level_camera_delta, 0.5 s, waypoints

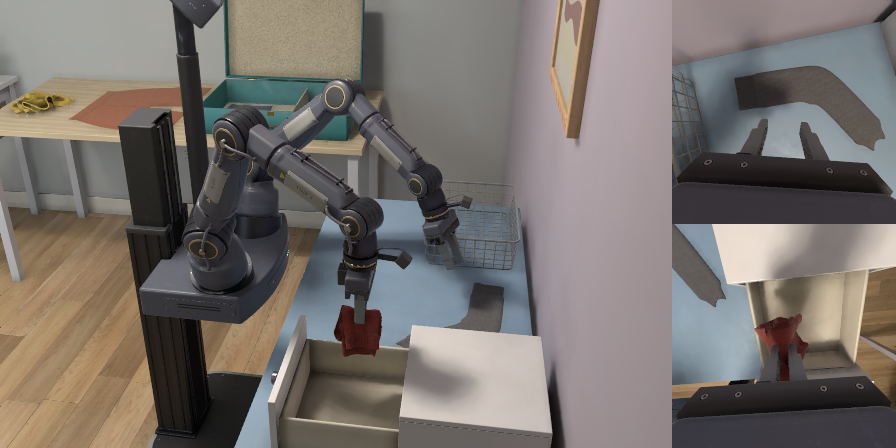R 39 885 1256, 0 100 0, -18 0 -98, 11. L 290 988 1640, 35 91 -22, -49 -3 -87, 46. Base. Camera 1892, -1 47 88, 100 1 0

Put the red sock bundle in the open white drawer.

R500500499499499500495 L543552372495514485500 B500500500
